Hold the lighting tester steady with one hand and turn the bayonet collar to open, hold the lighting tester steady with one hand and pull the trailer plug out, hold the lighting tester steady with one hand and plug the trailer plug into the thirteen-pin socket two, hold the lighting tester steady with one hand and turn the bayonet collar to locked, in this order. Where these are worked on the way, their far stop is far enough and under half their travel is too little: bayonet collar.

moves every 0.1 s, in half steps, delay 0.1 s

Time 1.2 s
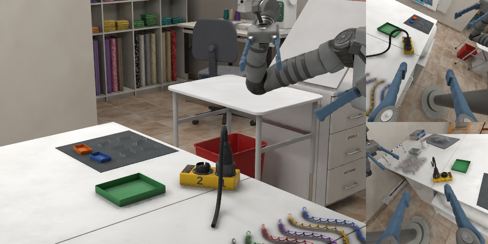C517 R555598702483557420403505524097e567631801 L590610626443560556562487577111e680633571

R434538384506534500500e463488411 L386574512496476512500
R440542382506534500493e465478417 L389576516496476512496
R446548382506536500500e465460427 L391578520497476514500
R454554382506538500492e466444435 L393580524497476514497
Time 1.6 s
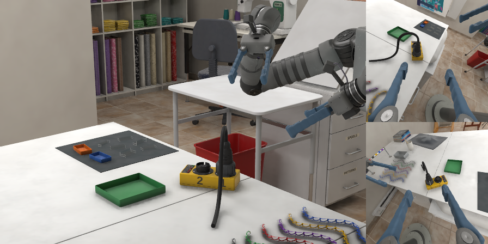C517 R543604683470561427409505542084e560628787 L571622628433557547553492585107e673641577

R462564383508540500500e466434433 L397584528497474514500
R470572387508542500492e467424423 L401586532496474512500
R478580393508544500500e467396423 L405588536496474512500
R482588403508546498496e471368419 L407590537496476512497
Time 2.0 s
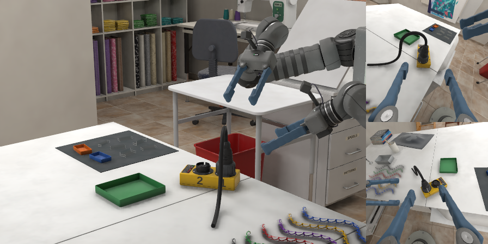C517 R537615664455565439421503561068e555618776 L554636633424553537541496591104e667652587

R483586423508542500500e479368421 L417584535496480510500
R482578443506534500500e491396428 L431572531498484508500
R483560465504524500500e498434448 L451550522498490506500
R487540480e501462470 L468532513
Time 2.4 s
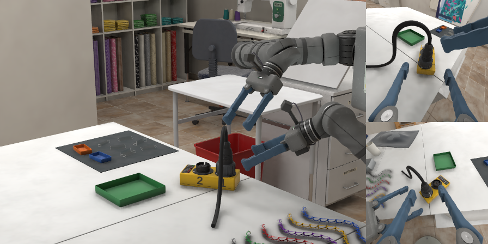C517 R534629651443567453437500577064e551598763 L541649638418550528532499595101e662661599

R494520490e499480486 L484516505
hold
R500502498 L498502500
hold
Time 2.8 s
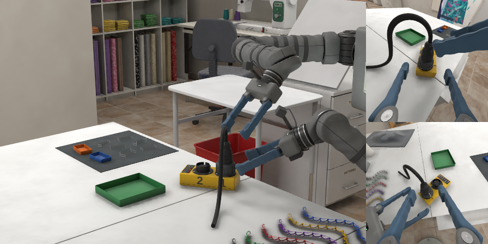C517 R533632649441568456440500580064e551593759 L538652639417549526530500595101e661664603

hold
R500504500 L494512502
R502506500e500490498 L488522504500498500500
R504514498e500488498 L478538509
R506522494e500486494 L470546511
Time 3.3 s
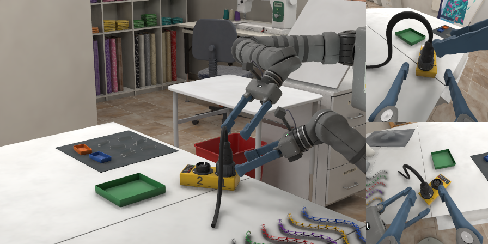C517 R533633649441568456440500580064e550593759 L538653640417549526530500595101e661664604

R506530492e502488492 L464552511
R502534490e502484490 L460552511500498500500
R500534488500498500500e502482488 L464544511
R495534486e501480486 L472532509500498500460
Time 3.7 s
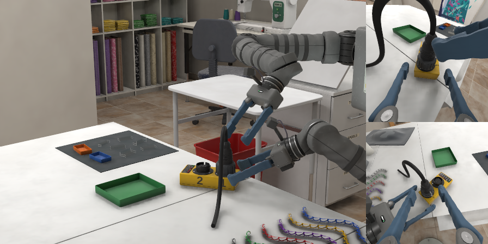C517 R533637648441568456440500580064e551591758 L532661642417549526530500596101e659667609

R493534484e501482484 L484518505500500500460
R489532484e503482484 L492508502500500500460
R487532484e501494486 L498502500
R485528487 L500500500500500500460
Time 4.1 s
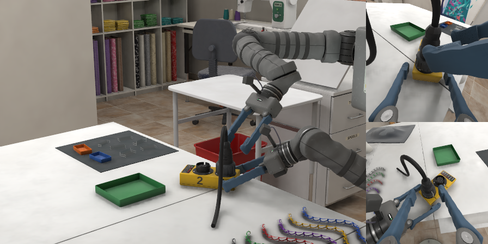C517 R532643646441568455439500579064e551588755 L529665643416549525529500596092e658668612

R488520488 L500500500500500500490
R490512492 L500500500500500500490
R494506494 L500500500500500500490
hold
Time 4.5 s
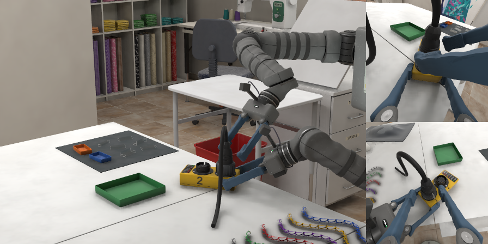C517 R530646644442568455439500579064e551588754 L529665643417549525529500596074e658668612

hold
hold
hold
hold
R488514492
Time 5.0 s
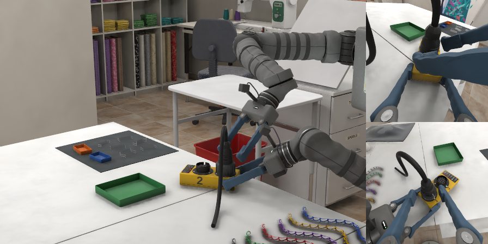C517 R530647643442568455439500579064e551589753 L528665643417549525529500596074e658668612

R477526485
R469536477
R471534477
R477528481
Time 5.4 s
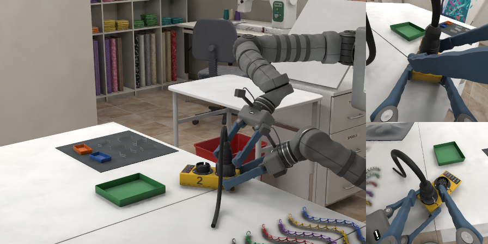C517 R526651641442568455439500579064e551591752 L529665643417549525529500596074e658668612

R484520489500500500500
hold
hold
hold
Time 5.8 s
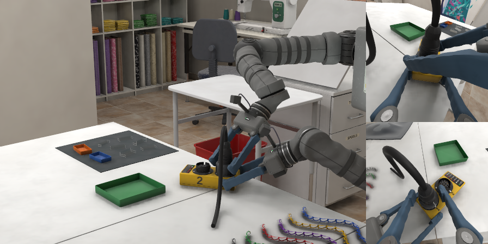C517 R524654639442568456439500579064e551595750 L528665643417549525529500596074e658668612

R500500498500500500460
R500500498500500500460
R500500498500500500460
R500500500
hold
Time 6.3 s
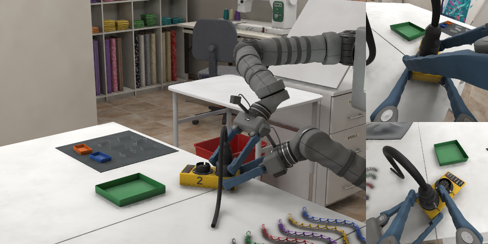C517 R523654639442568455439500579062e552595749 L528665643417549525529500596074e658668612

R502500498500500500460
R504500498500500500490
R502500498500500500490
R502500498500500500490
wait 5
R502500500500490500500
R502500500500480500500
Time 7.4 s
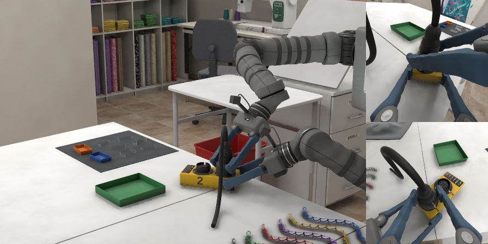C517 R523654639441568456439500580051e552595749 L529665643417549525529500596074e658668612

R502500498500468500500
R504500498500458500500
R506500496500452500500
R506500498500450500500
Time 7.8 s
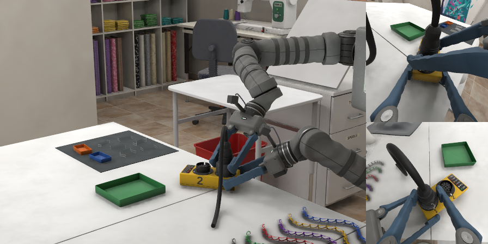C517 R524654639450568446426500567051e551596755 L529665643417549525529500596074e658668612

R508500498500450500500e498498544 L500500500
R508500498500450498500e499492536
R508500498500450500500e499488528
R508500498500450500500
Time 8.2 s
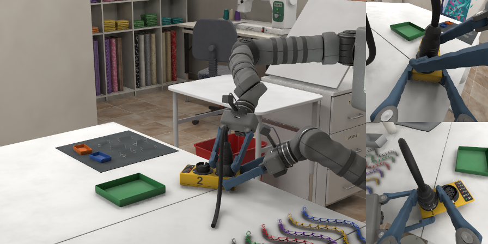C517 R525654638468568434410500543051e550597763 L529665643417549525529500596074e658668612

R508500500500450500500
R506500500500450500500
R506500500500450500500
R506502500500450500500
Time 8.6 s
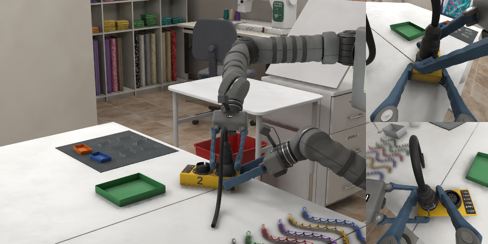C517 R526654638488568428401500516051e550596765 L529665643417549525529500596074e657668611

R506502502500450500500
R506502502500450500500
R506502502500450500500
R506502502500450500500
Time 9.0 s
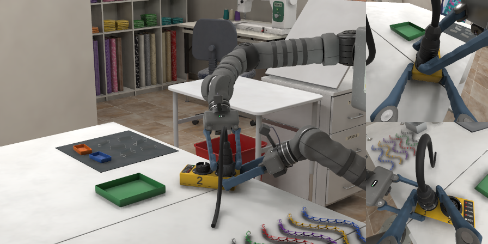C517 R527654638509568427401500487051e551600763 L528665643417549525529500596074e657668612

R506502502500458500500
R504502502500468500512
R504502502500480500500
hold
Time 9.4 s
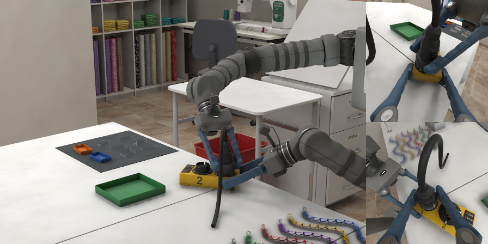C517 R528654638525568431406500465052e551603757 L528665643417549525529500596074e657668612

hold
R500500500502502500500
R498502498502516500500
R496502496502530500500
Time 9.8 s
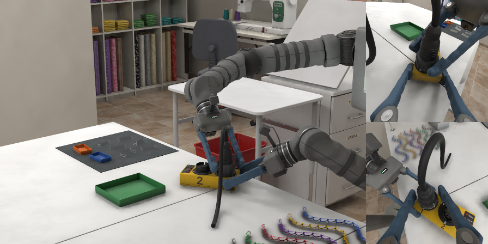C517 R528654638527568432407500463063e551603755 L529665643417549525529500596074e657668611

R496504496500542500500
R494502496500546500500
R494504494498546500500
R494502494498546500500
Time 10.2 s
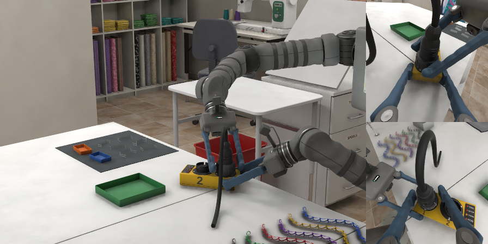C517 R527655637511569428401500485063e551602761 L529665643417549525529500596074e657668611

R494504496498546500500
R494502496500546500500
R494504496500546500500
R494502496500546498500
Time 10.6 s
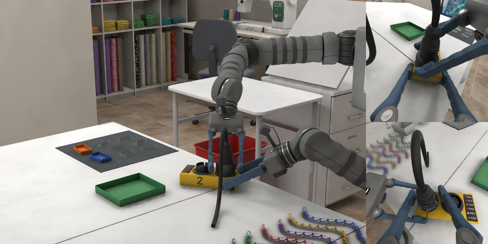C517 R526655637492568427401500511063e550597764 L529665643417549525529500596074e657668611

R496502496498536498500
R496500498498526500460
R496500498500514500460 L500504500
R498500500500506500460 L500508500
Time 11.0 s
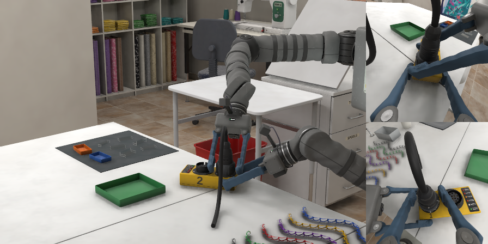C517 R525656636478568430404500530063e550593763 L529665643417549525529500596074e657668611

R500500500500494500500 L500512500
R500502502500486500500e500492502 L500518500
R500502502500476500500 L500522500
R506502500500468498460 L500526500
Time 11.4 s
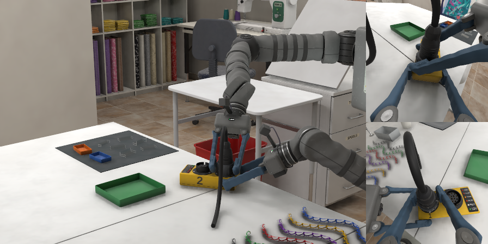C517 R525656636480568429404500527049e550593763 L529665643417549525529500596074e658668611

R506500500500462500490 L500530500
R506500500500462500490 L500534500
R506500500500466500490
R504500500500474500500 L500536500
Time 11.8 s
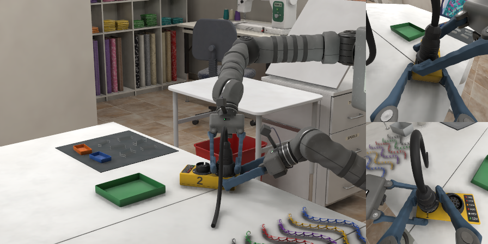C517 R526656636495568427400500507049e550595763 L528665643416548526529500596074e658668612

hold
hold
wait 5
R500498500500500494500
R498492498501504486500
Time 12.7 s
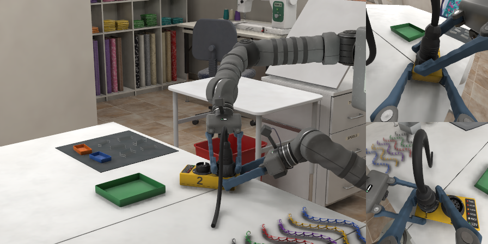C517 R527656636501568427400500499049e550598762 L528665643416547526529500596074e658668612

R498486498501506486500
R498480498500506498500
R500478498499504514500
R500476498499502524500
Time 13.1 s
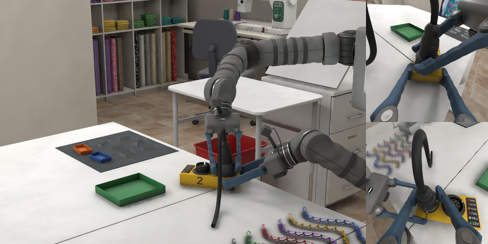C517 R526656636502568427400504501049e551598762 L528665643416547526529500596074e658668612

R500476498
R498476498500500502500
R498476498499500486500
R496478498499500476500
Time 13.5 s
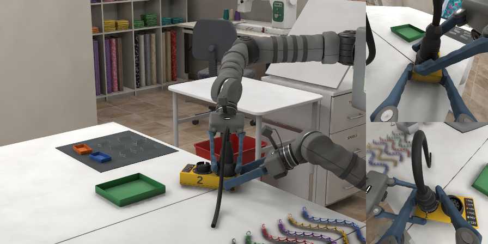C517 R527655636496568427400496502049e550595763 L529665643415546526529500596074e659669612

hold
R498486498500500500500
R500486500501502516500
R500486500501502526500
